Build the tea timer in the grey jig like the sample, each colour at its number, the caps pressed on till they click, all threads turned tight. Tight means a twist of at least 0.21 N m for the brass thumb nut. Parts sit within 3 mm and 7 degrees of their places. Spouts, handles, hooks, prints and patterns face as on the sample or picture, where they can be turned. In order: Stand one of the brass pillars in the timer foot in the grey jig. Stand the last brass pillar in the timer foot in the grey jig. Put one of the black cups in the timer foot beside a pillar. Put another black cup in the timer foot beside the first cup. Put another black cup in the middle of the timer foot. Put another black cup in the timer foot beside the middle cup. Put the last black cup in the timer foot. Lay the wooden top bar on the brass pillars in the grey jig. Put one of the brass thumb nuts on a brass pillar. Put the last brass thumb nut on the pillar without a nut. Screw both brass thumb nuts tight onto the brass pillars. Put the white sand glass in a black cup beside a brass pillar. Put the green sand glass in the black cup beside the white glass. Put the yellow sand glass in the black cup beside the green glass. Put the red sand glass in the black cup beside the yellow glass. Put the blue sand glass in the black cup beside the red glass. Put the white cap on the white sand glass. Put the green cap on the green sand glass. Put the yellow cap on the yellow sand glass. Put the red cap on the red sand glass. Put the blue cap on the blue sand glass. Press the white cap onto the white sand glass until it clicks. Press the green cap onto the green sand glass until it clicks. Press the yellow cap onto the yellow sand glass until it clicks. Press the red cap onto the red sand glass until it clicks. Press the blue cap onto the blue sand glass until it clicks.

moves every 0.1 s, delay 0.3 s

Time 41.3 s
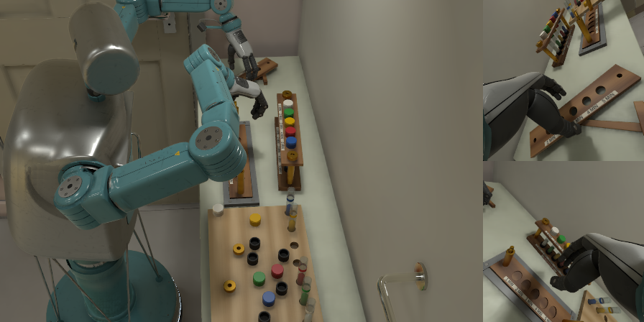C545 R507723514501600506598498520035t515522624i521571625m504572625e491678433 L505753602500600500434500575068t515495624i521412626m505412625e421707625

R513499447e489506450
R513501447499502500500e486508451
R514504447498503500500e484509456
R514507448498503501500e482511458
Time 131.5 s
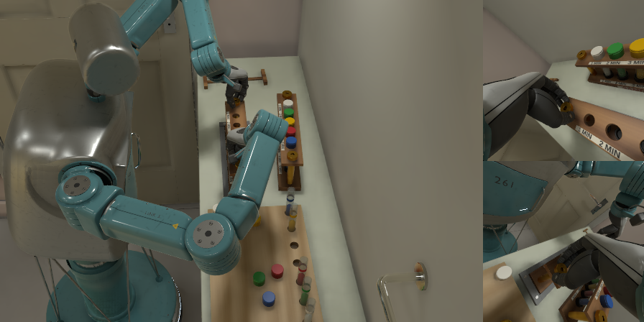C545 R502734480500600499467501594021t515529624i521564625m504566625e488700394 L500734542500600500440500420020t516470624i521435625m504434625e463665588

R500501500500548500500t502508498 L500500501500548500500
R501501500499548499500i500495499e501475514 L500500501500548500500t499492498i500504498m501503499
R501501499499548499500t502507499 L500500501500548500500t498493498
R501500499499548500500t502506499m500496499e508474533 L500500501499548500500i500504499
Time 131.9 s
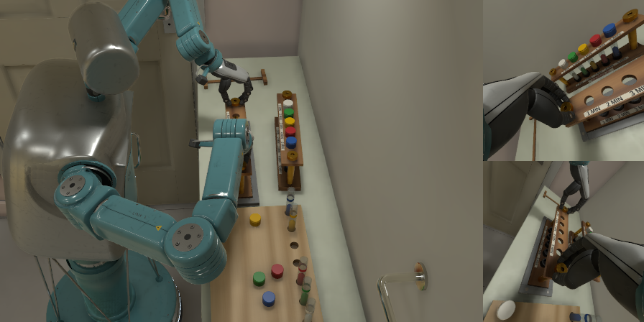C545 R502734481499600500540500591020t515530624i521564625m504566625e482691387 L500734542500600500401500483021t516471624i521435625m504435625e451675606

R501501499499548500500 L501500501499548500500t498491498i500505499
R500501498498549500500t501505499i499496499 L501500501499547500500t498489497i500506499m500504499
R500501498498550500500t501504499m500497499e507478549 L501500501500548500500
R500501498498552500500t500503499i499496499 L501500501500551500500e523513494
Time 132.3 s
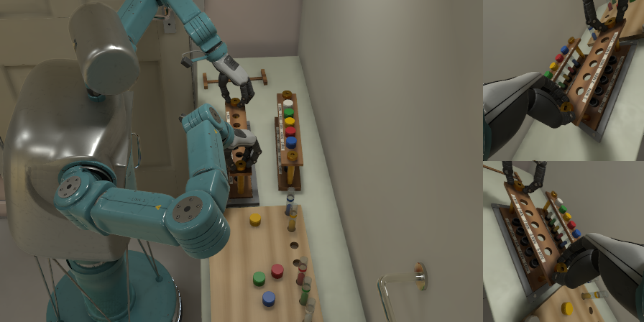C545 R502734481499600501589500545021t516530624i522565625m504567625e484681396 L500734542500600501413500550021t516471624i521435625m504435625e441687617

R500501498498554500500t500502499i499496499e498479554 L502500500500554501500t498491498m500503499
R500501498498556500500t499502499e494480552 L502500500499556501500i499505499
R500500498498555500500t499503499i499494498e489480548 L502500500499557501500t498492498
R499500498498549500500t499506499i499493498e486481540 L502500499500558501500t497493498
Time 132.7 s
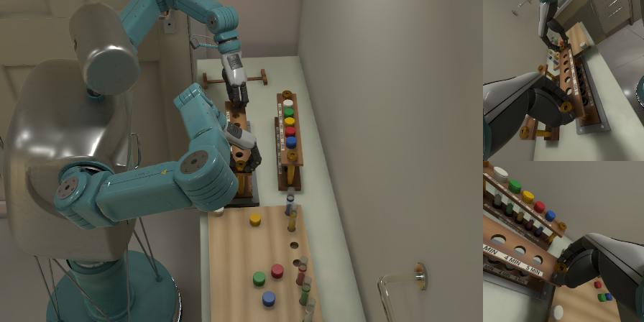C545 R503734481499600502597501475021t517530624i522566626m504566625e487672415 L500734543501600501467499594021t516470624i521435625m504435625e445692617

R499500498498532500500t499504499i500496499m500499500 L501500499500555500500t497494498i500504499m500502499
R498500499499499500500t500501500i500500501m500501500 L501500499500549500500
R498500499499470501500t500499500i500502500e497494483 L501500498500532501500t498497499i500502499
R499500499499452501500t500498500i500502500m500502500 L501500498500499501500t500499500i500501500m500501500e502499498
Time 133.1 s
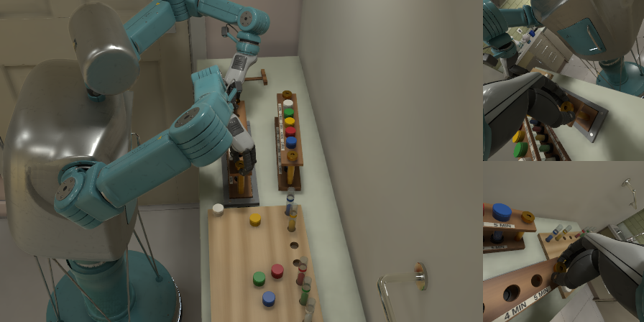C545 R503734481500600501552501415021t517529624i521565625m504565625e483664434 L500734543500600500546499589021t516470624i521435625m504435625e461694607

R499500500499445500500t500498500i500502500m500503500 L500500499500469500500t501501500i500499500m500499500e482498518
R499500500500443500500t500497500i500502500m500503500 L500500499500452500500t501501500i500498500m500498500
R499500500500443500500i500502500e499512444 L500500499500445500500t501502500i499498500m500497500e461499530
R499500499500443501500 L500499500500443500500t501502500i499498500m500497500
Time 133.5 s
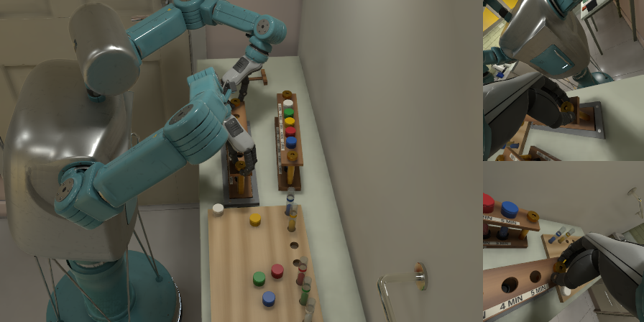C545 R503734481499600500575500433024t517528624i521568626m504566625e482662429 L500734543500600500578500563022t516471624i521434625m504435625e469695600

R499500499500444501500e495524443 L499499500499444500500t500502500i500497500
R500500499501446500500 L500500499499446500500i500498500
R500500499501449500500 L500500499499448500500t500502500i500499500
R500501499500451500500e495525471 L500500499499451500500t499501500e480492508
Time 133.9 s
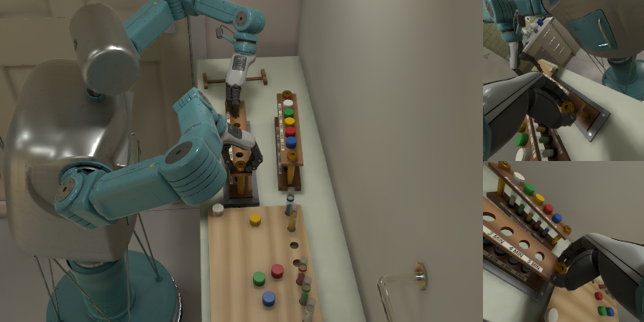C545 R502734481500600499599501511029t517525624i521570626m504569625e481667407 L500734543501600501513499599027t516473624i521432625m504432625e454694612

R501500500500453500500 L500499500499453500500t499501500
R501500500500454500500e508533490 L500499500499454500500
R501500500500453500500e516545499 L501500500499453500500
R501501499500451500500t499499500e520548509 L501500499500451500500t500501500
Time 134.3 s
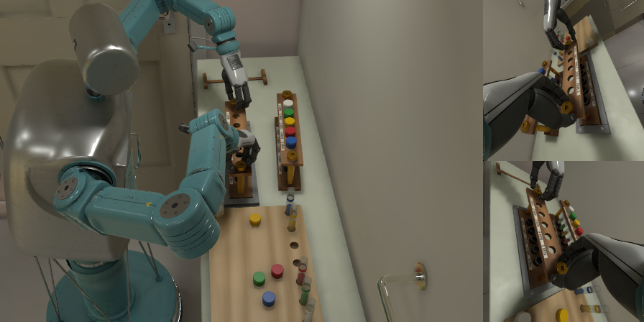C545 R502734480500600500565501576030t517525624i521570626m504569625e478678389 L500734542500600501442499581030t516475624i521430625m504431625e442692618

R500501499500447500500t498499500 L501500499500447500500
R500501499500444500500t498504500i500495500m500497501 L501500500499444500500e535467465
R501500500501443500500i500494500m500496501 L501500500499443499500
R501500501501445500500m500496500 L501500500500443499500t500497500i500504500m500504500
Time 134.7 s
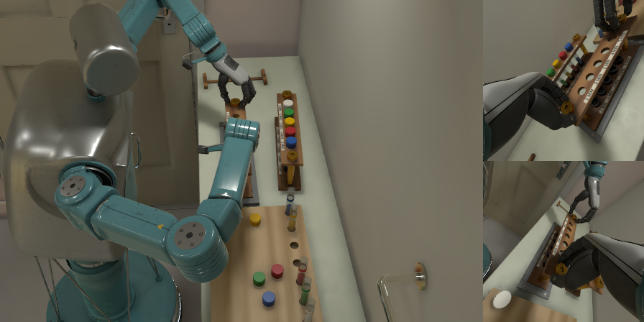C545 R502734480500600499503501600030t517525624i521570626m504569625e484694389 L500734542500600501404500526031t515476624i521430625m504431625e444686615

R500500501500450500500t500504499i500497499m500499499 L501500500500443500500t500496500i500505500m500505500e535478451
R500500501500465499500t500509498i499496499m500499499 L501500500500444501500t500496500i500505500e525475451
R500500501499498499500i499496499 L500500500500450500500t500499500i500501500m501500500e515477457
R499500500499528499500t499511497i500495498m500498499 L499499499500466500500t501493498i500505498m500502499e505480469
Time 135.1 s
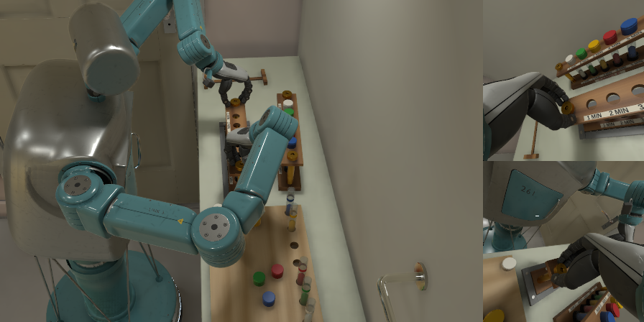C545 R503734480499600500430499571024t516527625i521565626m504566626e492702404 L500734542501600500415500448030t515476624i521430625m504431625e459673599

R499500500499547499500 L499500499500498500500t501486496i500509497m500504498
R499500501499554499500t500506498i500498499m500499499e481490455 L499500500500528500500t501483495i500512496m500507497e487498516
R500500501500557499500m501498499 L499500500500547500500
R500500501500556500500t502508498i499496499m501497499 L500500500500553500500
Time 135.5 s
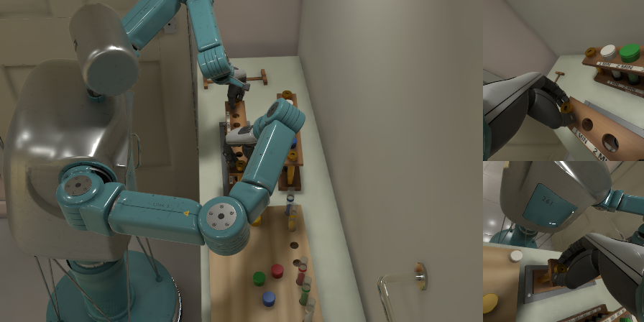C545 R503734480499600500423499563021t516528624i521563625m504566625e493703406 L501734542500600500467500406024t515472624i521434625m504434625e466664582

R500500500500553500500t502511497i499493498m500495499e482478477 L500499500500553500500
R500500500500551500500t502513496i499491497m500493498 L499500501500551500500i499510497
R500500499500549500500 L499500501500550500500
R501501499500548500500t502511497m501492498 L500500501500548500500
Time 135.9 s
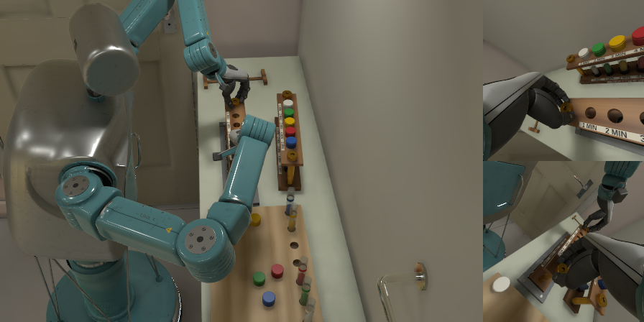C545 R502734480500600499492501600020t515530623i521564625m504567625e485697390 L500734542500600500422500437020t516470623i521436625m504435625e459666593

R501500499500548499500 L500500501499548500500t499486496i499509498m500504499
R502500499499549499500i500492498e506474527 L500500502499548500500e475526522
R502501499499549500500t501509498m500492497 L500500502499547500500t498487496
R501500498499548500500 L501500502500547499500t498488497
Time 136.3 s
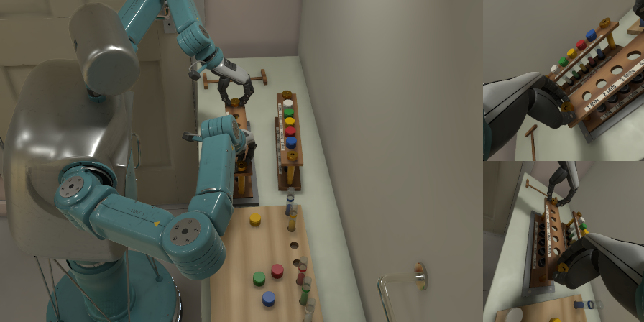C545 R502734481499600500559500581018t516532623i521563624m504567625e482688388 L500734542500600501400500505020t517471624i521436625m504435624e447679611

R501501497498548500500t500507498i499493498e508477545 L501500502500548500500t498490497i500509497
R501501497498551500500i499495499m500493498 L501500502500550500500t498491498e517522499
R500501497498554500500t500506499m500494498e504483554 L501500501500552500500t497492498i500508498m501504499
R500501497498552500500t501505499e497479549 L501500501499554501500
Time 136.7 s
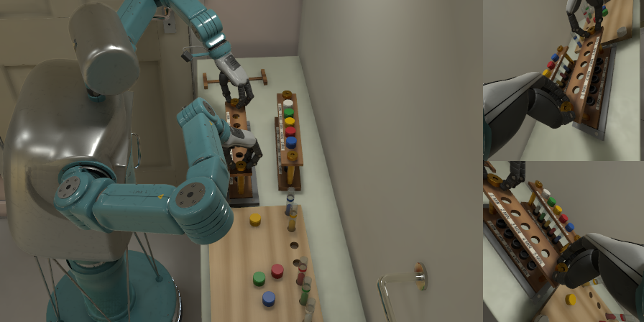C545 R502734481499600501597500525019t517532624i522563625m504567625e485678401 L500734542500600501426500568020t517470624i521435625m504435625e440688617

R499500496497546500500i499496499m500495499e494482542 L501500501500556501500
R498500497498532500500e494488529 L501500501500553500500t495493498m500503499
R499501498498515500500t504505499m500497499 L502500500499547500500i499507498e537508475
Rt503504499i498496499 L501500500500533501500t494494498i499506498
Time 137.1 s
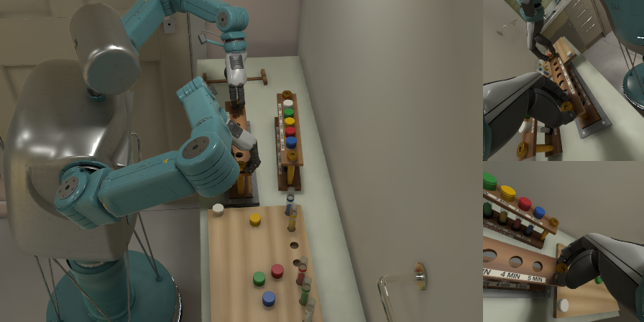C545 R503734481500600502589501454020t515530624i522564625m504567625e486670422 L500734543500600501491499600021t518470624i522434625m504435625e449694615

R498500498499501501500 L500500500500515501500t496495498
Rt501504499m500498499 L500500500500504500500m501502499
Rt500506498i499494498 Lt496494498
Lt496492498i500508498
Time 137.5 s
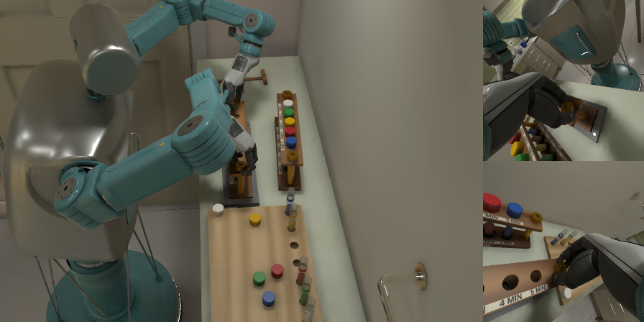C545 R503734481501600501572500430021t517529624i522565625m504566625e485667429 L500734543500600500554500584021t517470624i521434625m504435625e463696606

Rt500504499i500495499m500499500 Lt497493498i500506498
Rt500501500i500499500 Lt499498500i500502500m500501500
Rt500499500i500501500m500501500 Lt500501500i500499500m500499500
Rt500499500i500502500m500502500 Lt500502500i500499500
Rt500498500i500502500m500503500 Lt500502500i500498500m500498500
Rt500497500i500502500m500503500 Lt500502500m500498500
Ri500503500
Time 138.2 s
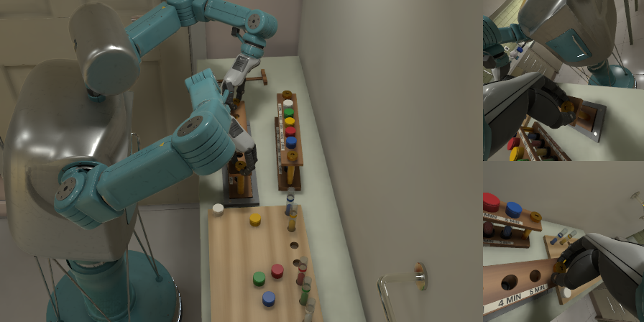C545 R503734481500600501572500430023t517528624i521567626m504566625e485667429 L500734543500600500556500583023t517472624i521433626m504435625e463696605

hold
Ri499502500 L500499500i500499500m500498500
R500496500 L500496500t499501500
R500492500 L500492499t499502501
R501489500 L500489499
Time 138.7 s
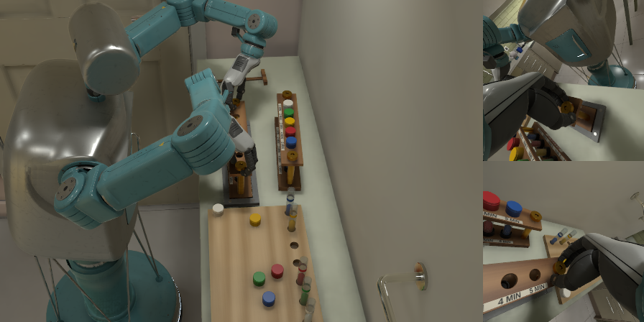C545 R503734481500600500572500430030t517525624i522570625m504569625e485667429 L500734543500600500557500582027t517474624i521431626m504432625e463696605

R501489500t499499500 L500489500
R500493500i500499500 L500493500
Rt498499500m500501500
hold
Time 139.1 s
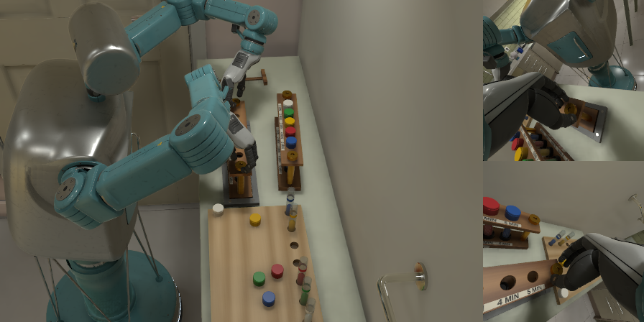C545 R503731481500600500572500430030t517525624i521571625m504569625e484666428 L500731543500600500557500582030t516476625i521431626m504431625e464695605

Rm500501501
hold
Lt500502500i500497500m500501500
Lt499510501i499488502m500509494
Lt499523501i496475501m501524475
Lt500528500i495472499m502524460
Lt500527497i495476496m502514460
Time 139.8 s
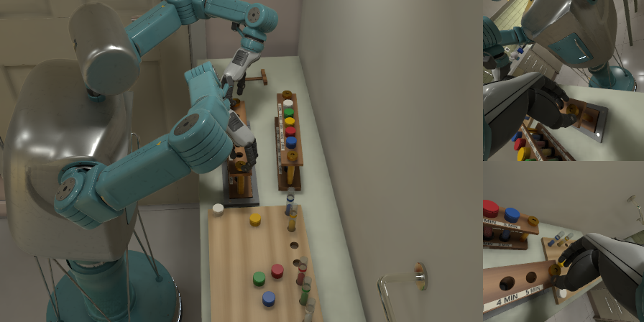C545 R503730481500600500572500430031t515524624i521570625m504570626e484665428 L500730543500600500557500582031t516476625i521430626m504431625e464695604

Lm501504476
Lm500501490
Lm500501495
Lm500500496
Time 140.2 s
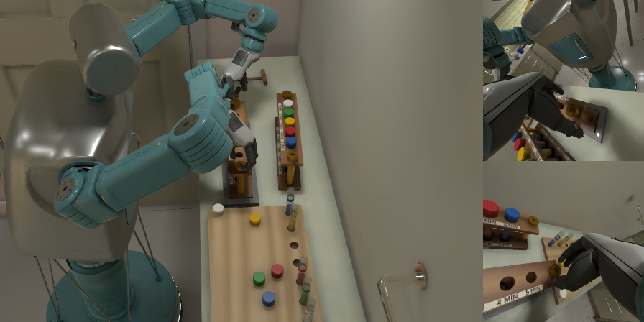C545 R503730481500600500572500430031t515524624i521570625m504570626e484665428 L500730543500600500557500582060t515504625i517401626m506456587e464695604

hold
Rt500495501i500506501m500495497
Rt499484502i498518502m501482485
Rt500472501i496526501m502475466
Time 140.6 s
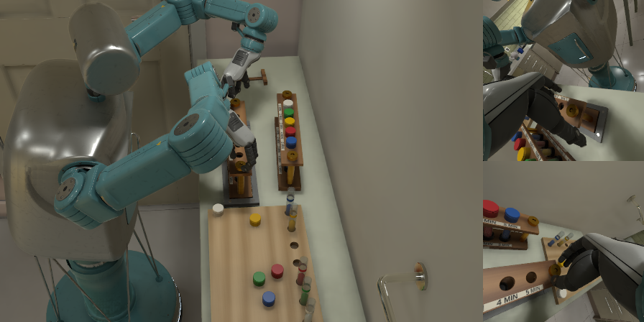C545 R503730481500600500572500430031t515524624i521570625m504570626e484665428 L500730543500600500557500582071t515512623i515395624m506457575e464695604

Rt500470498i495525498m502480457
Rt501478497i497519496m501490468
Ri498510497m501499483
Rm500500492
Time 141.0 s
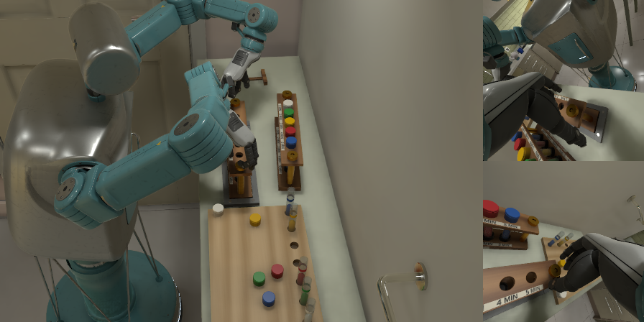C545 R503730481500600500572500430045t515510626i519586628m505553610e484665428 L500730543500600500557500582071t515512623i515395624m506456574e464695604

hold
hold
R500500500500496500500t500506501i500498501 L500500500500487500500t500492502i500507502e490498508
R501501499500491500500t500512501i500492501 L500501500501473500500t500487502i500514502
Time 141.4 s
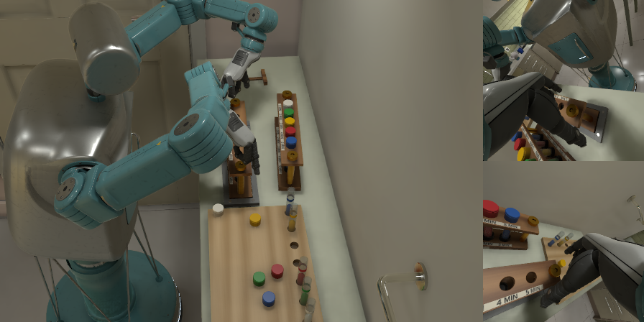C545 R503730481500600500572500430070t515488623i515604624m506544577e484665428 L500730543500600500557500582071t515512623i515395624m506456574e464695604

R500501499500486499500t500515500i500489501 L499501501501466500500t500485500i500517497
R500501500500484499500t500513496i500488500 L500502500500463499500t500488495i500513494e471498520
R500501500501483500500t500511490i500487491 L500501500499462499500t500490490i500510487
R500501500501483500500t500512484i500487486 L499501500499462499500t501488483i501511485
